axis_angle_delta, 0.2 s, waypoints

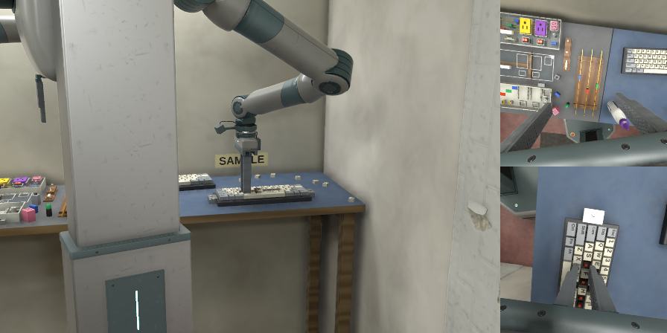R 357 -509 842, 0 0 -100, 97 -26 0, 21. L 568 -17 1073, 0 0 -100, 0 -100 0, 128. Base. Camera -1197 267 1334, 87 -44 -24, -45 -89 0

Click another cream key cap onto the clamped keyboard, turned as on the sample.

right position: -0.1 0.0 -0.8; rotation: 0.17 -0.99 -0.01 0.2; gripper: 2.1
left position: 0.0 -0.1 0.0; rotation: -0.45 -0.82 -0.35 0.1
base: 0.0 0.0 0.0
